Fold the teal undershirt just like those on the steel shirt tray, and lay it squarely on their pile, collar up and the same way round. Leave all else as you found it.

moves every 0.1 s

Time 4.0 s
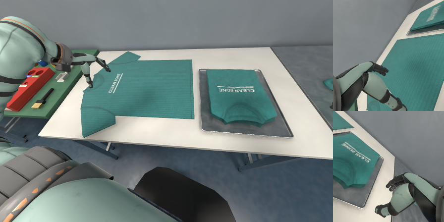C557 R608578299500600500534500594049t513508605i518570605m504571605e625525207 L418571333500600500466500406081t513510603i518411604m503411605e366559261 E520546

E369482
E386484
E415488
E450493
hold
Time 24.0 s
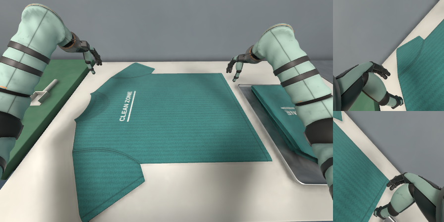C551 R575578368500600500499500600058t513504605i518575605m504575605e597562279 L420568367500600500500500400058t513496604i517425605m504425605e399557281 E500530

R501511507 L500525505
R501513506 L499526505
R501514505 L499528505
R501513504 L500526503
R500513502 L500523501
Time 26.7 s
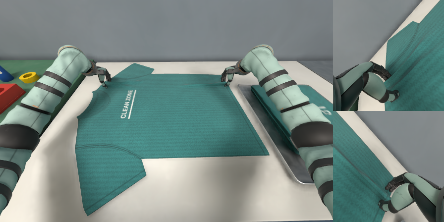C551 R575593373500600500499500600027t514523603i518561604m504566604e594568280 L421593371500600500500500400033t514479603i518435605m504432604e400569279 E500530

Rt500505499i500494499m500493500 Lt500490498m500507499
Rt499500500i500498500m500496500 Lt500497500i500504500m500504500
Rt499493502i500504501m500502501 Lt499508502i500498501m500499501
Rt499487502i500509501m500506501 Lt499514502i500493500m500496501
Rt499486501i500509501m500507501 Lt499515502i500492501m500495501
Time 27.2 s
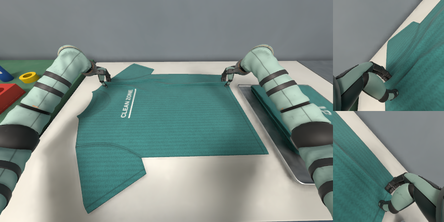C551 R575593373500600500499500600033t513518604i518563605m504564604e594568280 L421593371500600500500500400033t513481604i518436605m504435605e400569279 E500530

Rt500488501i500508501m500506501 Lt500513500i500493500
Rt500490500i500506500m500505501 Lt500510500i500495500
Ri500504500 Lt500508500i500496500m499498500
Rt500498500m500502501 Lt500502500i500498500m499499500
Rt500506500i500498500m500500501 Lt500495500i500502500m500501500
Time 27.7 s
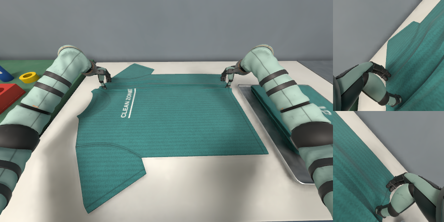C551 R575592373500600500499500600048t513508604i518570605m503568605e594568280 L421593371500600500500500400048t513492604i518431605m503432605e400569279 E500530

Rt501517499i500490500m500496500 Lt501484499i500509500m500505500
Rt502527495i499483498m500492499 Lt502474496i500515498m500508499
Rt502528492i499481496m500489498 Lt502472493i499518497m500510498
Rt501519494i500486496m500490498 Lt501481494i499514497m500509498
Rt500504500i500495499m500495500 Lt500495499i500506499m500505500
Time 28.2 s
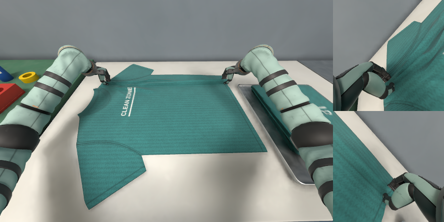C551 R575593373500600500499500600004t514537599i517551602m504556603e594568280 L421593371500600500500500400005t515464599i517448603m503444603e400569279 E500530

Rt499497502i500500501 Lt499503502i500501500
Rt499490504i500504502m500502502 Lt499509503i500496501m500498501
Rt499484504i500508502m500505502 Lt499515504i500492502m500495501
Rt499484504i500509502m500505502 Lt499515503i501491502m500495501
Rt499488502i501509502m500506502 Lt499513502i501492501m500495501
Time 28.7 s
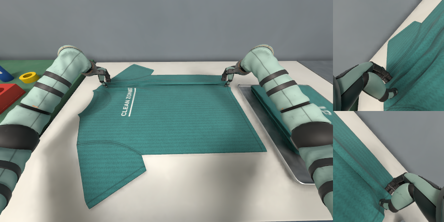C551 R575592373500600500499500600024t513522604i517559605m504559605e594568280 L421593371500600500500500400025t513478604i518441605m503440605e400569279 E500530

Rt499491501i501507501 Lt499510501i501494501m500498501
Rt499493500m500504501 Lt499508501i500495501
Rt500495500
hold
Rt500499500i500501500m500501500 Lt501501500i500499500m500501500
Rt500506499i500496499m500499499 Lt501494499i500504499m500502499
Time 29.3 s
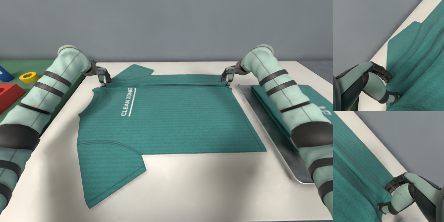C551 R575592373500600500499500600035t513514605i518563606m504562605e594568281 L421593371500600500500500400035t512486605i518437606m503439605e400569279 E500530

Rt501518497i499489498m500495499 Lt502483497i500510498m500505499
Rt503528492i499482496m500491498 Lt502474493i499516496m500508498
Rt503528489i499482494m500490497 Lt503474491i499516495m500509497
Rt502519492i500486495m500491498 Lt502480492i499514495m500508497
Rt501508497i500492498m500495500 Lt501491497i500508498m500504499
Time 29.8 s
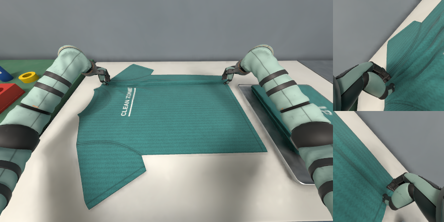C551 R575593373500600500499500600001t514536600i517549603m504551602e594568280 L421593371500600500500500400003t514465600i517450603m503448603e400569279 E500530

Rt500503499i500495499m500499501 Lt500496499i500505499m500502500
Rt500501500i500496499m500500501 L500499499t500497500i501505500m500502501
Rt499499501i500498500m500500501 Lt500499501i500504500
Rt499497502i500499500m500501501 Lt500501501i500502500
Rt499499501i500498500m500500501 Li500502500m500502500
Lt499501501i500501500
Rt500503499i500497499m500499500 Lt500499500i500502499
Rt501510496i500492497m500496499 Lt500492497i500507498m500504499
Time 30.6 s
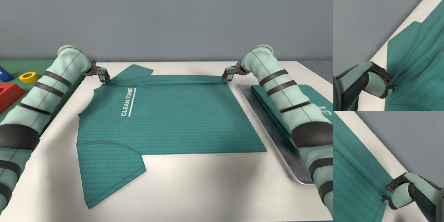C551 R575593373500600500499500600002t514534602i518548604m504549604e594568280 L421593371500600500500500400004t514468603i517451604m503450604e400569279 E500530

Rt502518492i499487495m500494498 Lt501484494i500512496m501506498
Rt502521489i499485493m500493497 Lt503477489i499516493m501509497
Rt503522489i499484493 Lt503476488i499517492m501509496
Rm500494498 Lt503476487i500518492m500509496
Rt503523488i499483492m501493497 Lt504475487
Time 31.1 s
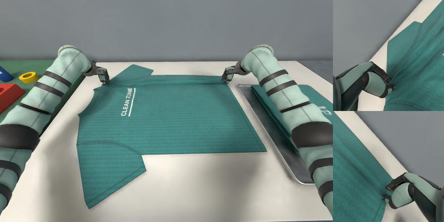C551 R575593373500600500499500600000t514535602i517548604m503546603e594568280 L421593371500600500500500400001t513466603i515452604m504453604e400569279 E500530

Ri499482492 Lm500509496
Li502519491
Rt503523488m500493497
Lm500509496
Rt503524487i500481491 Lt503474487
Rm500492496 Lt503474486
Li500520491m501510495
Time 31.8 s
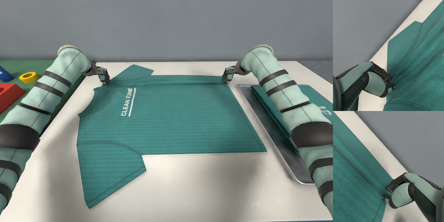C551 R575593373500600500499500600000t514535602i518547604m504545604e594568280 L421593371500600500500500400001t514466603i516452605m503453605e400569279 E500530

Rt503525487
R499499499 L500499499
R500495498501500500500 L500495499501500500500t503473486
R500489498502500500500 L500489499502500500500m500510495
R500481498502500500500 L500481498502500500500
R500475497502501500500 L500475497502500500500i499521490
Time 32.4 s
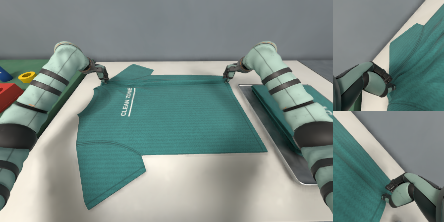C551 R575588372500600502499498600000t515536603i519547605m503545603e595566279 L420588370500600502500502400001t514466603i517453605m503453605e399567278 E500530

R500471497502500500500 L500472498502500500500
R500469498503500500500 L500470499502500500500t503472485m502511495
R501469498504500500500 L500469498504500500500
R500469498506500500500 L500469498506500500500
R499469498508500500500 L500468498508500500500
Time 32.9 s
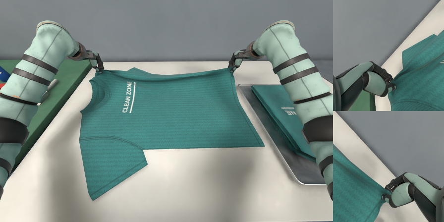C551 R575572372500600509500491600000t515536603i519547605m503545603e597561280 L420573371500600509500509400001t515467604i519453605m505454605e398561279 E500530

R500468498509500500500 L500468498509500500500
R501468498509500500500 L500469498509500500500
R500469498508500500500 L500469498508500500500
R500470499507500500500i497480491 L500469499508500500500
R500469499507500500500 L500469499507500500500i497521489
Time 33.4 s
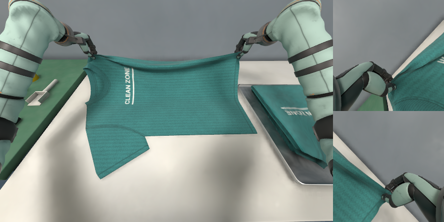C551 R575556373500597525500475597000t515536603i519547605m503545603e599557280 L420555371500597525500525403001t515467604i519453606m505454605e396557279 E500530

R499469499507500500500t502525486 L500469499507500500500
R500469499507500500500i497480490m501492497 L500469499507500500500
R500468499507500500500 L500469499506500500500
R500470499506500500500t502526486m500492496 L500469499506500500500
R500473499505500500500 L500473499506500500500
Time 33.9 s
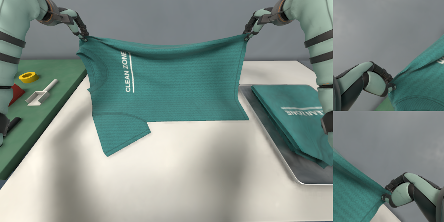C551 R575539373500593537499463593000t515535603i519547605m504544604e598551280 L420539372500593537500537407001t515466604i519453606m505454605e396551280 E500530

R500476498505500500500m500492496 L500477499505500500500
R500481498504500500500i497479490 L500481499504500500500
R500486499m501492496 L500486498503500500500
R500492499501500500500t502527485 L500492498
Rm501491495
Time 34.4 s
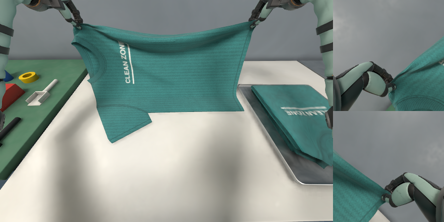C551 R575530373500591542499458591000t514535603i519546605m503544604e597547281 L420530372500591542500542409001t515466604i519453606m505454605e397548280 E500530

Ri497479489
hold
hold
hold
hold
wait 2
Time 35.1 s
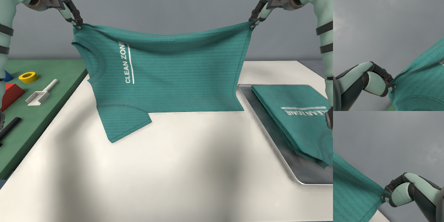C551 R575530373500591542499458591000t515535603i519546605m505544604e597547281 L420530372500591542500542409001t515466604i519453606m505454605e397548280 E500530

R500493499502500500500 L500493499501500500500
R500487499503500500500 L500487499503500500500
R501482499504500500500 L500482499504500500500
R500477500505500500500 L500478500505500500500
R500473500507500500500 L500473501507500500500
